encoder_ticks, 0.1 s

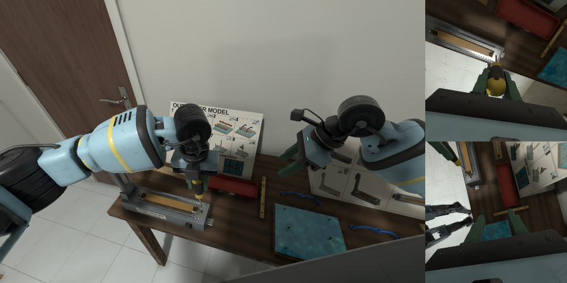R joints 42 59 -18 125 -95 92 -15, 390 -275 271, 22 41 -89, 89 -46 0, 50. L joints 90 9 -81 95 -99 97 67, 398 -27 228, -1 -1 -100, -30 -95 1, 33. Torso joints 509. Base. Head -10 41. Camera 106 -15 642, 74 -14 -66, -18 -98 0
2522,2723,1841,3469,965,3089,1873,50,3070,2151,1123,3127,925,3156,2811,33,509,0,0,2048,1930,2514

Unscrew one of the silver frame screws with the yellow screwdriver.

2525,2722,1841,3468,965,3090,1873,50,3051,2151,1133,3127,908,3162,3107,0,508,0,0,2048,1929,2514
